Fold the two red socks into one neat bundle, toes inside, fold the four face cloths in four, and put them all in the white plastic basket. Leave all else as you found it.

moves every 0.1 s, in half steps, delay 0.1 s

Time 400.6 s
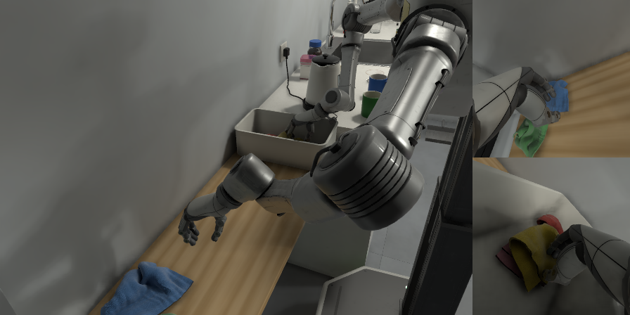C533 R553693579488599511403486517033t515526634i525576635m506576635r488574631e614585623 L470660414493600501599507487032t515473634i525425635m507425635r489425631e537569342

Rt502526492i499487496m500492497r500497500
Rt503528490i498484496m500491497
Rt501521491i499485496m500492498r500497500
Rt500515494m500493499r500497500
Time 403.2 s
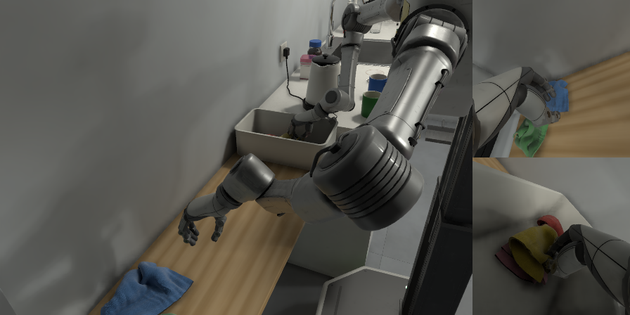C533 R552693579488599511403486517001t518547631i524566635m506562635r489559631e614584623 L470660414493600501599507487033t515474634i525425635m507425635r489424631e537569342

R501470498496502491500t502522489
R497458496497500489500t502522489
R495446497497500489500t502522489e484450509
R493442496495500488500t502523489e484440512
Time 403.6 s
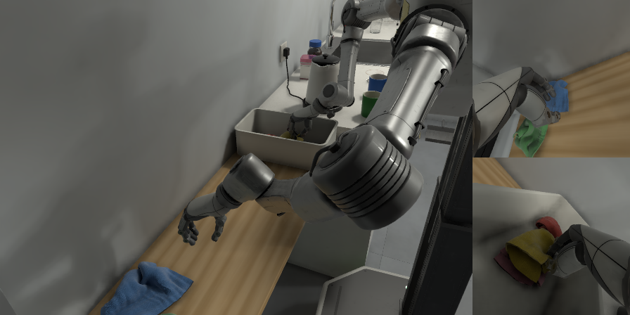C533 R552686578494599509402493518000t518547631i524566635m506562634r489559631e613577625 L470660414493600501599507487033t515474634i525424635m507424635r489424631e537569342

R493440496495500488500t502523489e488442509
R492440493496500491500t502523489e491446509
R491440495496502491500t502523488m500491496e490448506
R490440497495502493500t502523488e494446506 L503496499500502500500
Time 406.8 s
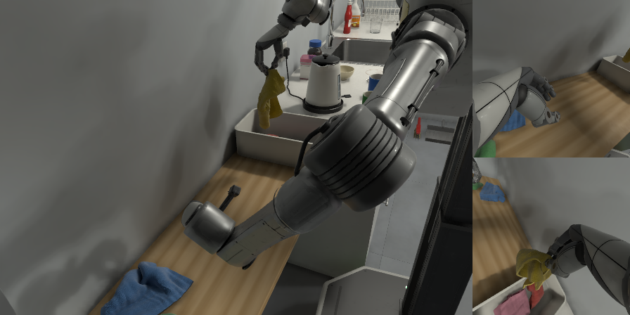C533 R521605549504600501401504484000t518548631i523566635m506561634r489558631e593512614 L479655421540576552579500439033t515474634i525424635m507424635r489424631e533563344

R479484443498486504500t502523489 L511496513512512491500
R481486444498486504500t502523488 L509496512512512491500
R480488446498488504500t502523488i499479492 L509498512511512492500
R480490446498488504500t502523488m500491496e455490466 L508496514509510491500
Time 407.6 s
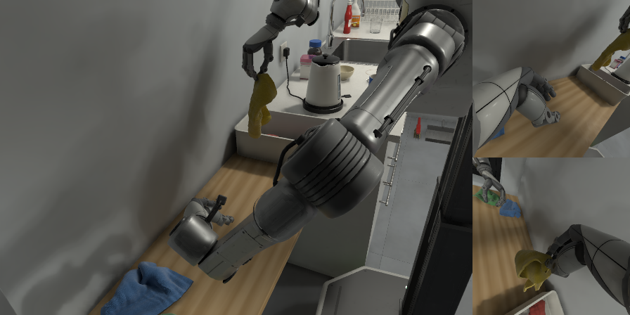C533 R511601525501600500405501467000t518548631i525565635m507562635r489558631e575508600 L482654426557561555569500428033t515474634i525424635m507424635r489424631e527569350

R483494447499492502500t502523488e459496462 L508498514507508495500
R483494447499492502500t502524488r500499500e459498459 L507498513506508494500
R484494446500492500500t502524488 L508496514506508494500
R484494446500492500500t502524488 L508496514506506494500
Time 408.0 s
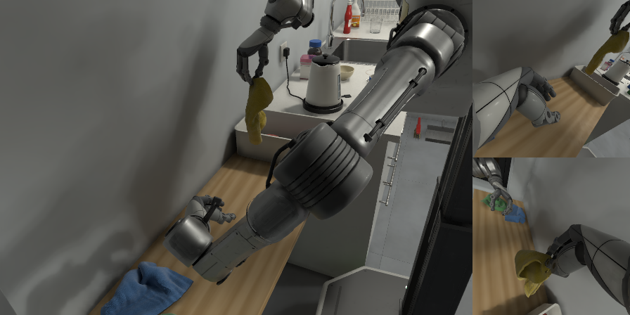C533 R506600514501600500408501461000t518548631i525565635m506561635r489557631e567507592 L483654429563556554565501424033t515474634i525424635m507424635r489424631e525572352

R487496445497494501500t502524488 L509496512506506494500
R487494445497494501500t502524488 L509498512506506494500
R486496447500494500500t502524488 L508498514505506496500
R486496447t502524488 L508498514503506495500
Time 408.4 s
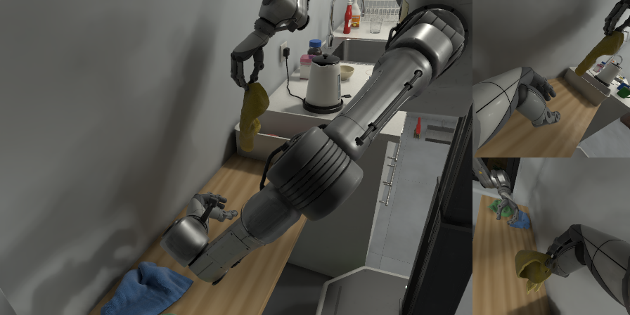C533 R502599502501600500410501457000t518548631i525565635m506561635r489557631e559507583 L485654431568551553561501421033t515474634i525424635m507424635r489424631e523575355

R488496448499496502500t502524488i497480492e470498451 L507498513502506496500
R489496453499496502500t502524488 L508496511502504496500
R494498465t502524488 L507496508
R497498476t502524488 L505498507501502498500
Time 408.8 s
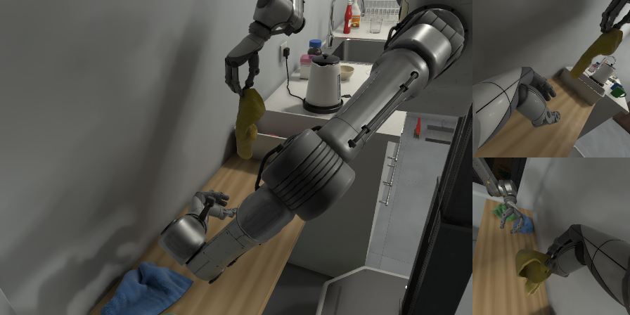C533 R499599492501600500411501455000t518548632i524565635m506561635r489557631e554506575 L486653433571548552559501419033t515474634i525424635m507424635r489424631e522576356

R501498489t502524488i498479492
Rt502524488
Rt502524488 L504496502
R504498500t502525487m500490495r500499500
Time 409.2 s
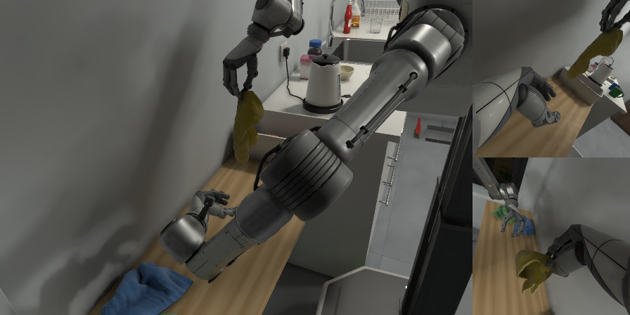C533 R498599489501600500411501455000t518548632i525564636m506561635r489557631e553506573 L486654434572547551558500419033t515474634i525424635m507424635r489424631e521576357

R503498499500498500500t502525487
Rt502525487
R504498502t502525487
Rt502525487
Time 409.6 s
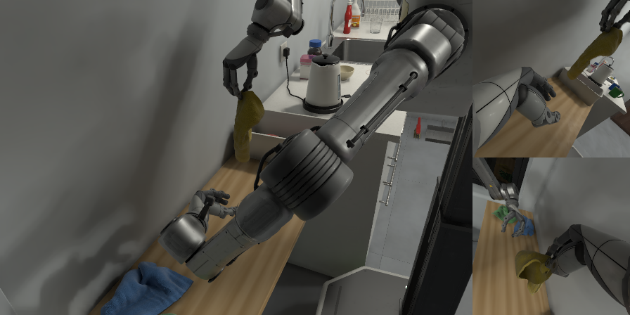C533 R498599489501600500411501454000t518548632i525564636m506561635r489556631e553506573 L486653434572547551558501419033t515474634i525424635m507424635r489424631e521576357

Rt502525487
Rt502525487
Rt502525487
Rt502525487
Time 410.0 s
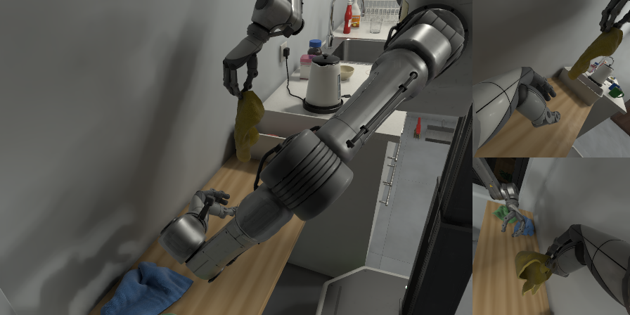C533 R498599489501600500411501454000t518548632i525564636m506561635r489556631e553506573 L486653434572547551558501419033t515474634i525424635m507424635r489424631e521576357

Rt502525487
Rt502525487
Rt502525487
Rt502525487
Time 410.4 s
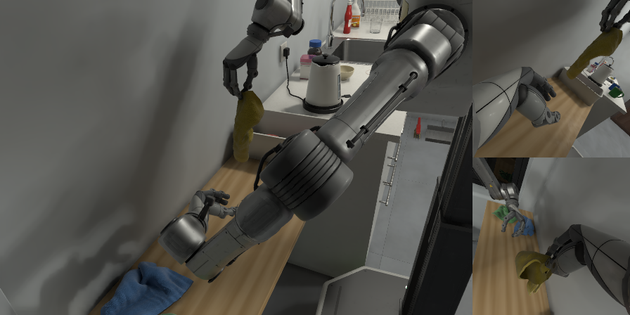C533 R498599489501600500411501454000t518548632i525564636m506561635r489556631e553506573 L486653434572547551558501419033t515474634i525424635m507424635r489424631e521576357

Rt502525487
Rt502525487
Rt502525487
Rt502525487
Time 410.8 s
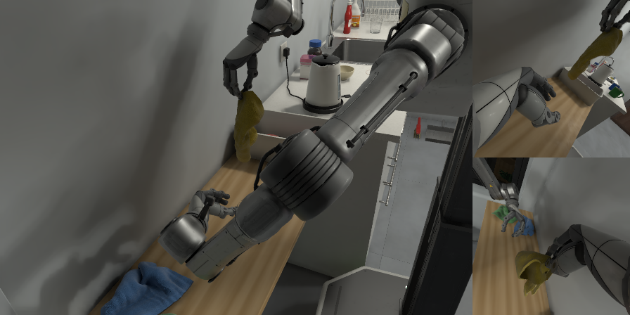C533 R498599489501600500411501454000t518548632i525564636m506561635r489556631e553506573 L486653434572547551558501419033t515474634i525424635m507424635r489424631e521576357

Rt502525487
Rt502525487
Rt502525487
Rt502525487
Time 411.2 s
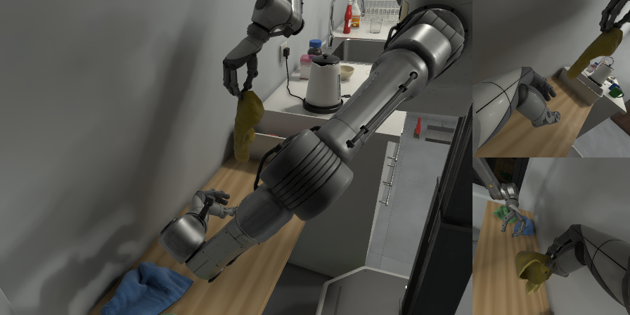C533 R498599489501600500411501454000t518548632i525564636m506561635r489556631e553506573 L486653434572547551558501419033t515474634i525424635m507424635r489424631e521576357

Rt502525487
Rt502525487
Rt502525487
Rt502525487
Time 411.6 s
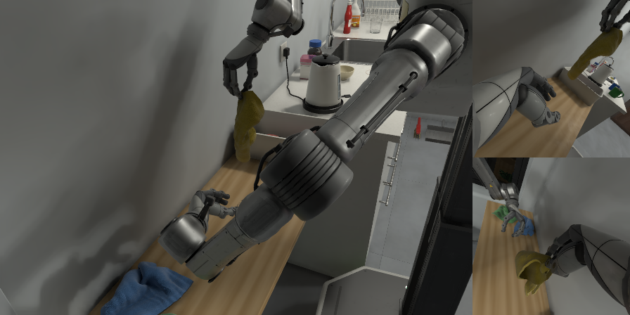C533 R498599489501600500411501454000t518548632i525564636m506561635r489556631e553506573 L486653434572547551558501419033t515474634i525424635m507424635r489424631e521576357

Rt502525487
Rt502525487
Rt502525487 Lt500499500i500501500m500501500r500501500
R504498502500504500500t502525487 L505498503500498500500t500498500i500501500m499500500r500502500
R501498503500510500500t502525487 L505496503500494500500t501493499i500503500m500502500
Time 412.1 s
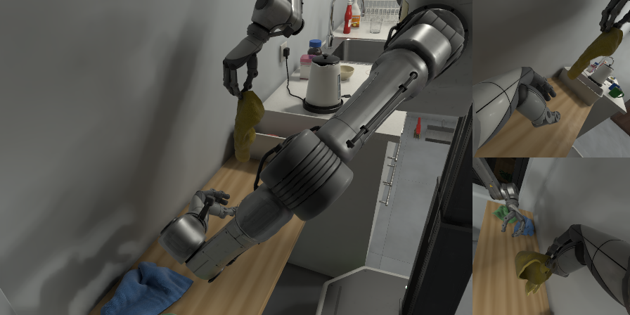C533 R498599489501600500411501454000t518548632i525564636m506561635r489556631e553506573 L486653434572547551558501419033t515474634i525425635m507425635r489424631e521576357

R500500504500516500500t502525487 L507494504500492500500t500499500i500502500
R499500506500522500500t503525487 L509494505500490500500t500496499i500502500
R501500507501526503500t503525487 L510494508500488500500t500503500i500500501
R500502509501528503500t503525487 L510494508501488498500
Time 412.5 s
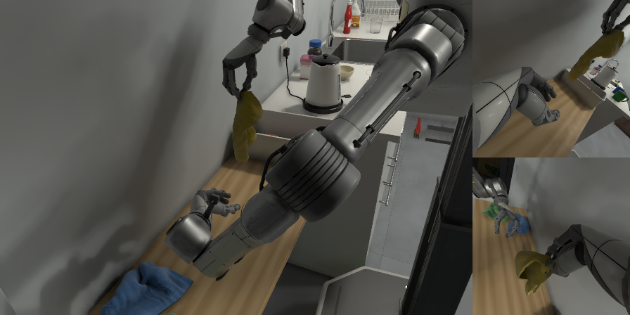C533 R497599490501600500405501469000t518548632i525564636m506561635r489556631e552507572 L487653435568547557564500423027t515470633i525427635m507426635r489426631e524575354

R498502508500530500500t503525487e491500479 L510492508501486498500
R498502508500532500500t503525487e491496475 L510492508501486498500i500500499
R499500506502530501500t503525487 L512492507500486500500
R499502506502530501500t503525487 L512492507500486500500
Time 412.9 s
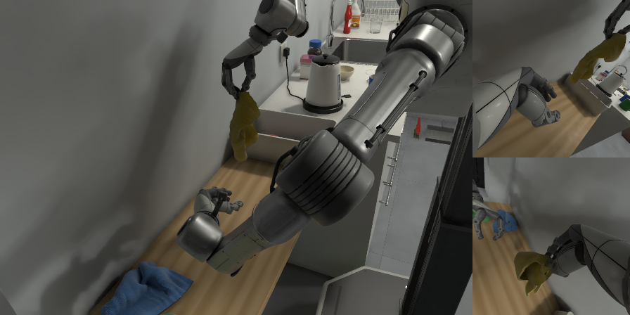C533 R496600491501600500401501488000t518547632i525564636m506561635r489556631e551507569 L488652437563546562570500429030t515472634i525427635m507426635r489426631e526574351

R499502506500530500500t503525487 L511492508501486498500
R498502508500530500500t503525487 L510492510501488498500
R498500508501530503500t503525487 L509492509500488500500
R498500508502530501500t503525487 L509492509500486500500
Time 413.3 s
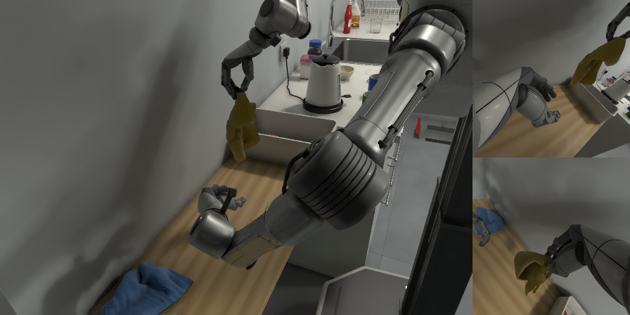C533 R495601493500600500401500512000t518547632i525564636m506561635r489556631e549507564 L489650439557545569577499437030t515472634i525426635m507426635r489426631e531572347

R501502507502530501500t503525487e491496467 L509492509502486501500
R501502507500532500500t503525487 L510494508503486499500
R499502506500532500500t503525487 L510492508501486498500
R498500508500530500500t503525487 L509492509500486500500
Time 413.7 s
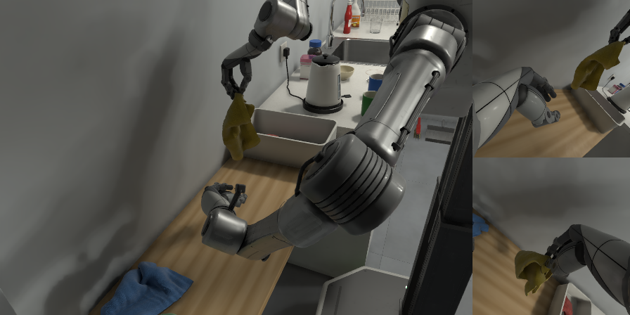C533 R494601494501600500406501534000t518547632i525564636m506561635r489556631e547506559 L490649440550544575583499445030t515472634i525426635m507426635r489426631e535572344

R498500508502530501500t503525487 L509492509502486501500
R499502506502530501500t503525487 L509492509502486501500
R499502506500530500500t503525487e491500467 L509492509500486500500
R499502506500530500500t503525487 L509492509500486500500
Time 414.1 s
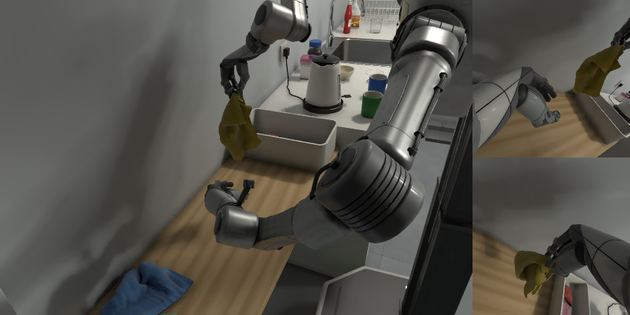C533 R493602495501600500416501554000t518547632i525564636m506561635r489556631e546506553 L491648442542544579589500453030t515473634i525426635m507426635r489426631e540574342

R499500506502530501500t503525487 L510492510503486499500
R502500505502530501500t503525487 L510492510503488499500
R499500506500530500500t503525487 L508492511500488500500
R498502508500530500500t503525487 L508492511500486500500
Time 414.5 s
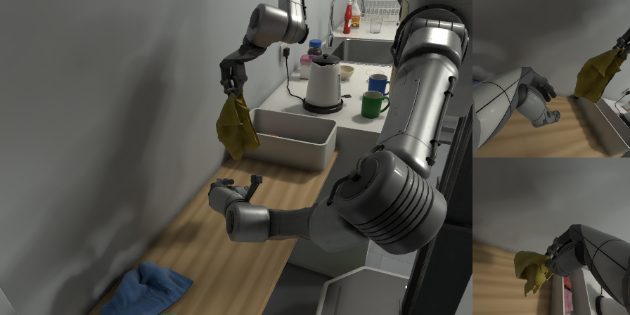C533 R493603496501600500429500571000t518547632i525564636m506561635r489556631e544507549 L492647444535543583592500462030t515473634i525426635m507426635r489426631e546577339

R498502508500532500500t503525487 L509492512500486500500
R501500507502532501500t503525487 L510492510502486501500
R502500505502530501500t503525487 L509490512502486501500
R499500506500530500500t503525487 L509490509500486500500
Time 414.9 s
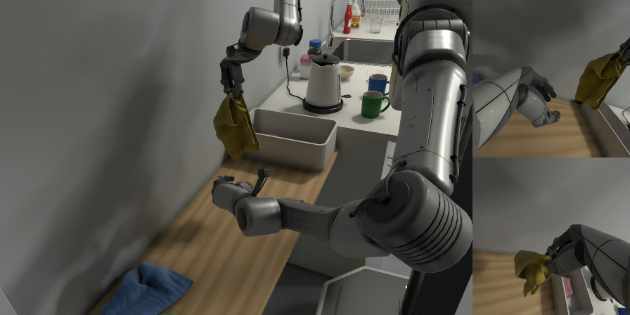C533 R492603498500600500447500585000t518547632i525564636m506561635r489556631e543509544 L493645446526542587596500471030t515473634i525426635m507426635r489426631e556585337

R499502506500530500500t503525487 L508492511500488500500
R498502508500530500500t503525487e494510474 L508492511502488501500
R499502506500530500500t503525487 L507492513502486501500
R502502505502530501500t503525487 L509492509500486500500
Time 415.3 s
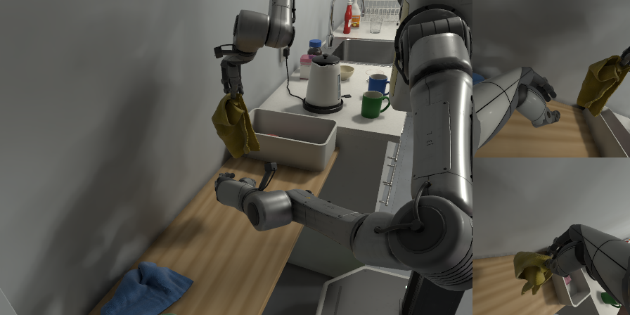C533 R491604499501600500467501594000t518547632i525564636m506561635r489556631e542510540 L493644448518542589598500480030t515473634i525426635m507426635r489426631e567597338

R502502505502530501500t503525487 L508490511500486500500
R499500506500530500500t503525487 L508490511503486499500
R499502506500530500500t503525487 L507492513502488501500
R501502507500530500500t503525487 L508492511502488501500
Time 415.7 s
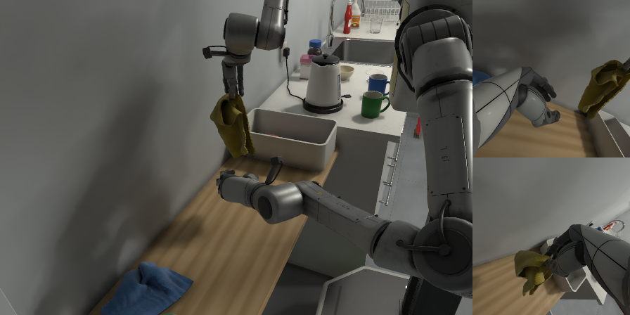C533 R490605500500600500488500599000t518547632i526564636m506561635r489556631e540513537 L494642450509542590599500490030t515473634i525426635m507426635r489426631e578608343

R501502507500528500500t503525487 L506492510502488501500
R500500504500526500500t503525487 L507492508500488500500e541548534
R501500503500520500500t503525487 L507492508500490500500
R503500504500514500500t503525487 L505494507
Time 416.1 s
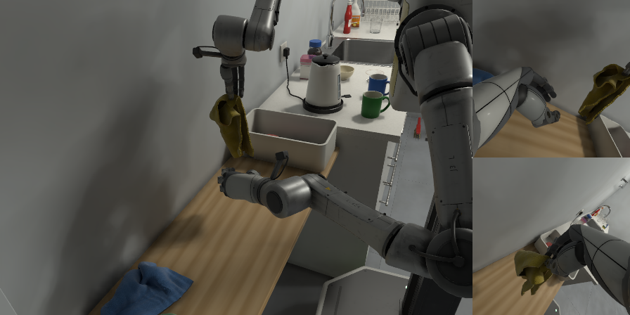C533 R490605500500600500507500600000t518547632i526564636m506561635r489556631e539515535 L494641452502541591600500498030t515473634i525426635m507426635r489426631e587618349

R503498504500508500500t503525487 L503498504500496500500
R502498501t503525487
Rt503525487
Rt503525487
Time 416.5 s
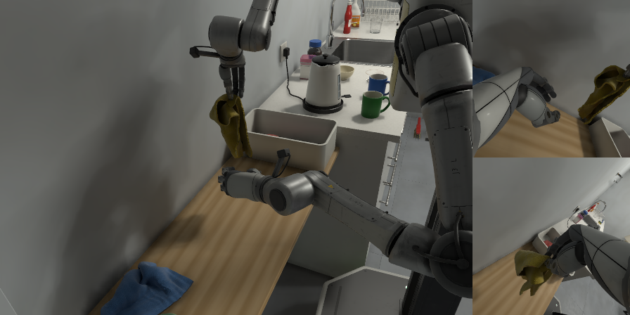C533 R489606500501600500510500599000t518547632i526564636m506561635r489556631e539516534 L494641452500541591600499500030t515473634i525426635m507426635r489426631e588620350

Rt503525487
Rt503525487
Rt503525487 L504496502
Rt503525487 L504496505
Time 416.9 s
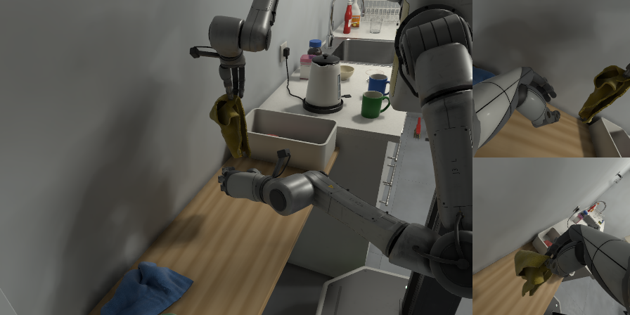C533 R489606501501600500510500599000t518547632i526564636m506561635r489556631e539516534 L494641452500541591600499500030t515473634i525426635m507426635r489426631e588620350

Rt503525487
Rt503525487 L504498502
Rt503525487
Rt503525487
Rt503525487
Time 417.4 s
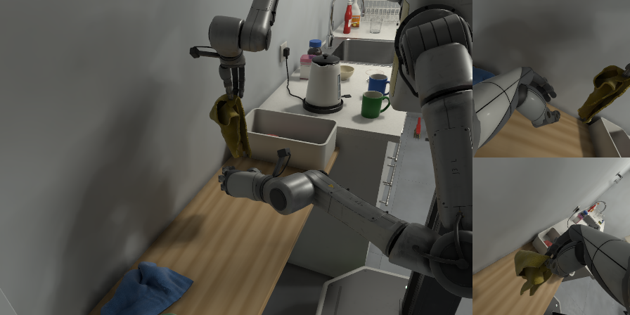C533 R489606501501600500510500599000t518547632i526564636m506561635r489556631e539516534 L494641452500541591600499500030t515473634i525426635m507426635r489426631e588620351

Rt503525487
Rt503525487
Rt503525487
Rt503525487
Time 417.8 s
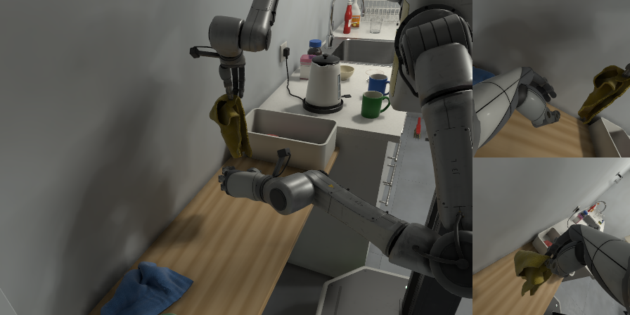C533 R489606501501600500510500599000t518547632i526564636m506561635r489556631e539516534 L494641452500541591600499500030t515473634i525426635m507426635r489426631e588620351

Rt503525487
Rt503525487
Rt503525487
Rt503525487
Rt503525487 L504498502r500501500
Rt503525487 L505498507i500499500r500502500
Rt503525487 L508498514502498501500t500495500i500502500m500501500
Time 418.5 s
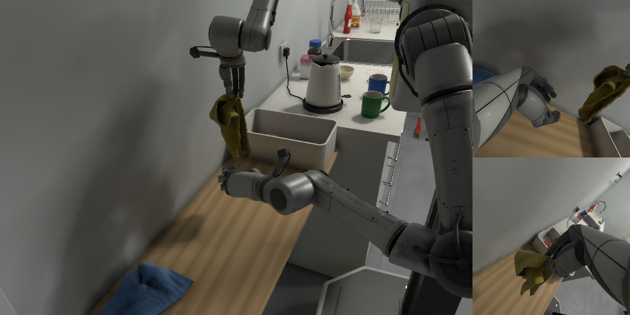C533 R489606501501600500510500599000t518547632i526564636m506561635r489556631e539516534 L494641452500541591600499500030t515473634i525426635m507426635r489426631e588620351

Rt503525487 L514498521502494501500t500501500i500499500m500500501
Rt503525487 L519498528502492501500t500499500i500502500m500502500
Rt503525487 L520498534502492501500t500493498i499504499m500503499
Rt503525487 L520500538502492501500t500501501i500499501m500501500
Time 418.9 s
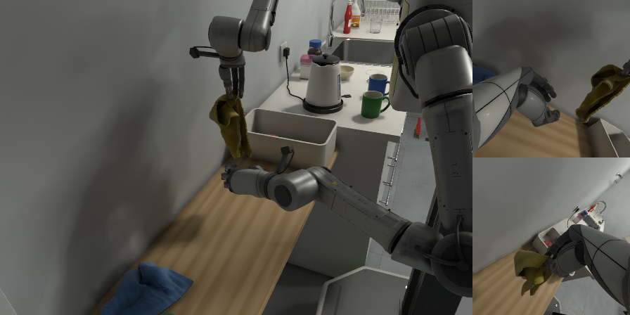C533 R489606501501600500510500599000t518547632i526564636m506561635r489556631e539516534 L497641457496540592600500504028t515471634i525427635m507427635r489428631e595628359

Rt503525487 L519502540502492501500t500501500i500499500
Rt503525487 L520502538502492501500t500495499i500503499m500502499
Rt503525487 L520502538502494501500t500500501i500501500m499500500
Rt503525487 L519502536502494501500t500501501m500499500
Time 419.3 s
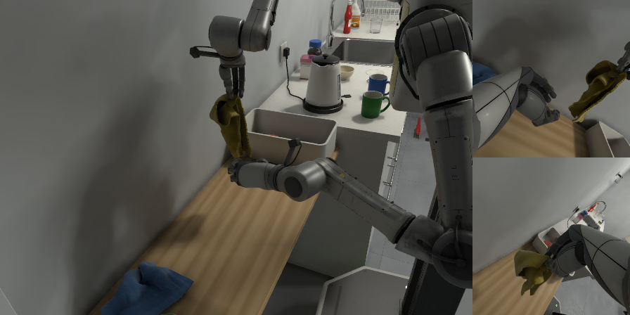C533 R489606501501600500510500599000t518547632i526564636m506561635r489556631e539516534 L500641465491539592600500510022t516467633i524429634m507429635r489428631e602637372

Rt503525487 L517504535502494501500m500499501
Rt503525487 L517504535503496499500
Rt503525487 L517504535503496499500
Rt503525487 L516504534502496501500
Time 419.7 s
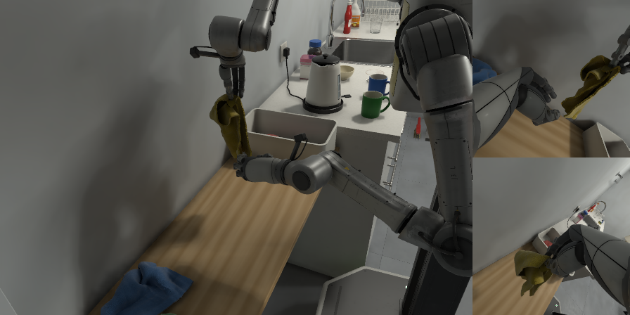C533 R489606501501600500510500599000t518547632i526564636m506561635r489556631e539516534 L503642472488537592599500513026t515470634i525428635m506428635r489428631e608641383

Rt503525487 L513506535
Rt503525487 L509508534500498500500
Rt503525487 L501508535500496500500
Rt503525487 L498510538502496501500
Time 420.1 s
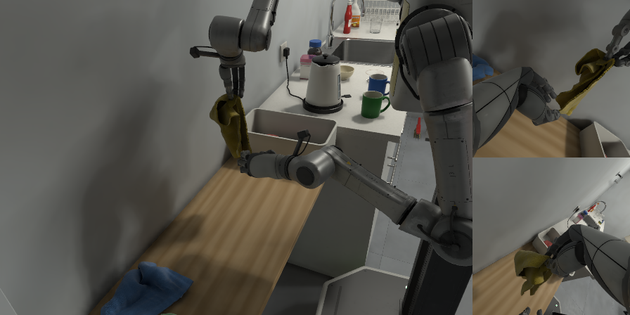C533 R489606501501600500510500599000t518547632i526564636m506561635r489556631e539516534 L505644479485537592599500516026t515470634i525428635m506428636r489428631e611644393

Rt503525487 L495512538
Rt503525487 L490514538502498501500
Rt503525487 L488514534
Rt503525487 L490514531
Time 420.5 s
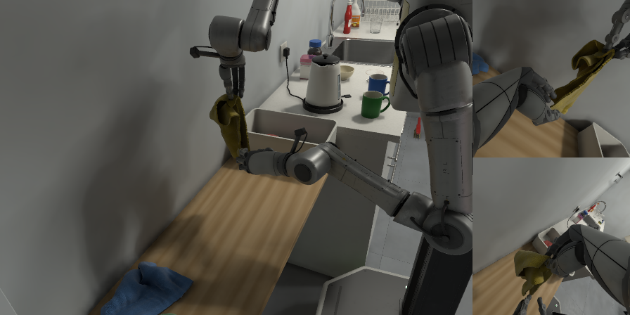C533 R489606501501600500510500599000t518547632i526564636m506561635r489556631e539516534 L503647487483536592598500518026t515470634i525428635m506428636r489428631e611647402

Rt503525487 L493510526
Rt503525487 L494508519
Rt503525487 L498502512
Rt503525487
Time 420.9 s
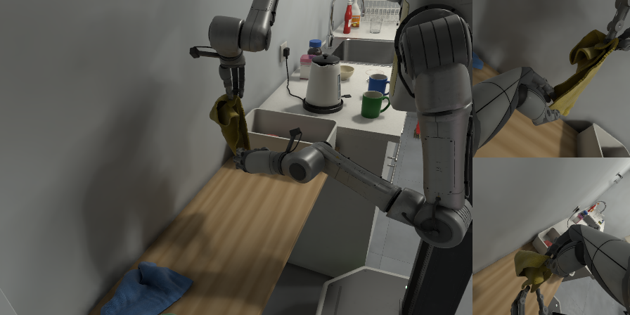C533 R489606501501600500510500599000t518547632i526564636m506561635r489556631e539516534 L500650491483536592598500518026t515470634i525428635m506428636r489428631e609648407

Rt503525487
Rt503525487 L503498499
Rt503525487
Rt503525487
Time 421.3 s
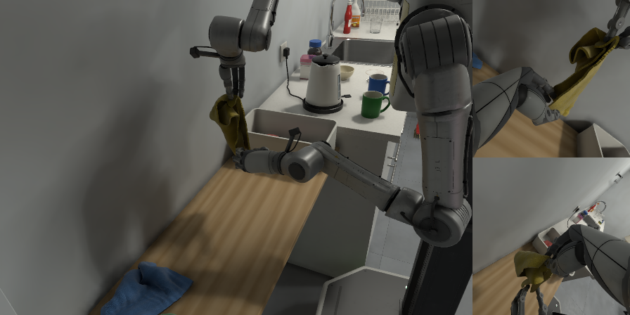C533 R489606500501600500510500599000t518547632i526564636m506561635r489556631e539516534 L500650492483536592598500518026t515470634i525428635m506428636r489428631e609648407

Rt503525487
Rt503525487 L502500501
Rt503525487
Rt503525487 L503498499
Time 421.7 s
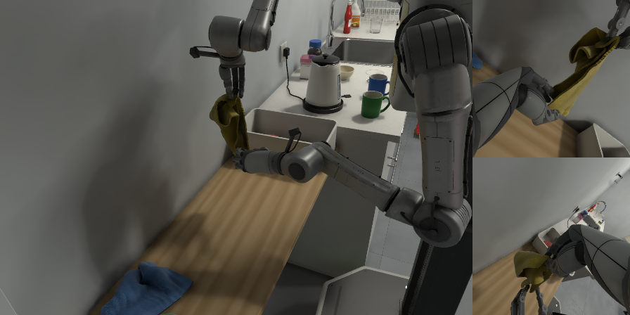C533 R489606501501600500510500599000t518547632i526564636m506561635r489556631e539516534 L500650492483536592598500518026t515470634i525428635m506428636r489428631e609648407

Rt503525487
Rt503525487
Rt503525487
Rt503525487
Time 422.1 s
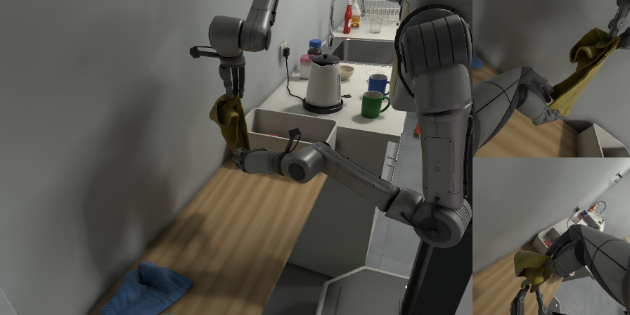C533 R489606500501600500510500599000t518547632i526564636m506561635r489556631e539516534 L500650491483536592598500518026t515470634i525428635m506428636r489428631e609648406

Rt503525487
Rt503525487
Rt503525487
Rt503525487
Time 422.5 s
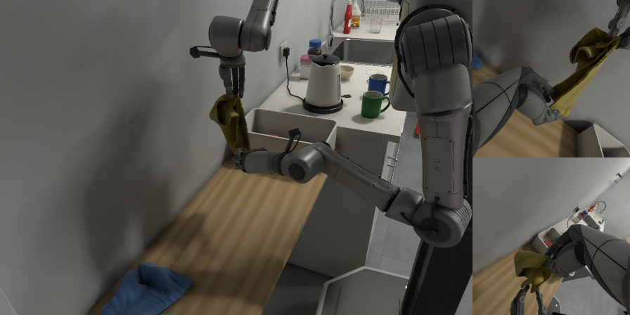C533 R489606501501600500510500599000t518547632i526564636m506561635r489556631e539516534 L500650491483536592598500518026t515470634i525428635m506428636r489428631e609648406

Rt503525487
Rt503525487 L503498504t500497500i500503500m500503500r500503500
Rt503525487 L501498507t500495499i500502499m500502499r500506500
Rt503525487 L501498510t500499500i500501500m500501500r500501500
Rt503525487 L501498510t500497500i500503500m500503500r500502500
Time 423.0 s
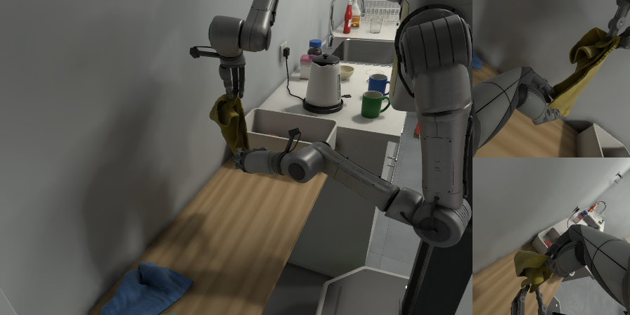C533 R489606500501600500510500599000t518547632i526564636m506561635r489556631e539516534 L500650492483536592598500518020t516467634i525430635m506431635r489432631e609648407

Rt503525487 L502498508t500497500m500504500r500503500e492502502
Rt503525487 Li500504500m500505500
Rt503525487 Lt501492498i500504499m500502499r500505500
Rt503525487 Lt500501500i501500500m500501500r500501500
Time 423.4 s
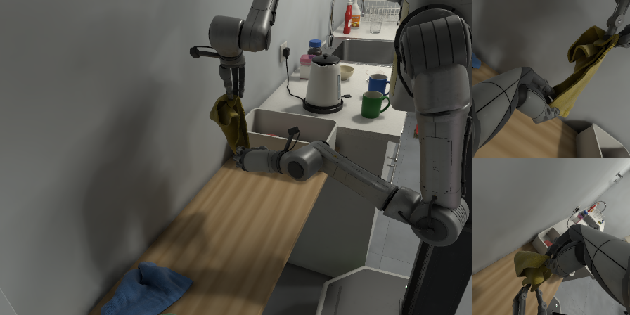C533 R489606501501600500510500599000t518547632i526564636m506561635r489556631e539516534 L500650493483536592598500518014t516464634i525434635m506435635r489434631e608648408

Rt503525487 Lt500499500i500502500m500503500r500503500
Rt503525487 Lt500499501i500503501m500504501
Rt503525487
Rt503525487 Lt500497499i500502499m500501499r500502500
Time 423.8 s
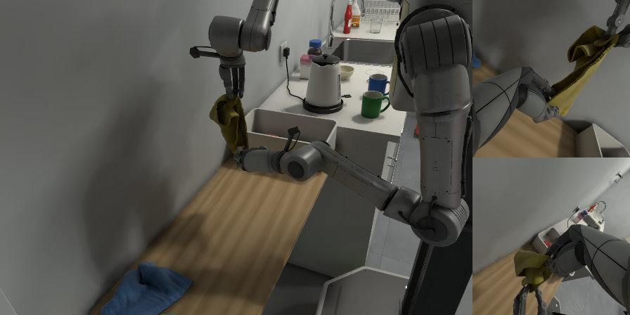C533 R489606501501600500510500599000t518547632i526564636m506561635r489556631e539516534 L500650493483536592598500518008t517462634i525436636m506438636r489438631e608648408

Rt503525487 Lt501486496i499508497m500505498r500505500
Rt503525487 Lt502480493i498511496m500507497r500506500
Rt503525487 Lt502477490i498513495m500508497
Rt503525487 Lt503474487i497516493m499509496
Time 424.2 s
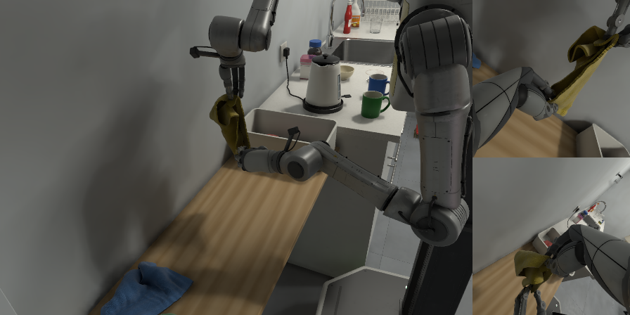C533 R489606501501600500510500599000t518547632i526564636m506561635r489556631e539516534 L500650493483536592598500518000t518456633i525440634m506441634r489442632e608648408

Rt503525487 Lt503473486r500501500
Rt503525487 Lt503473487i498517493
Rt503525487 Lt503473487r500501500
Rt503525487 Lt503473487
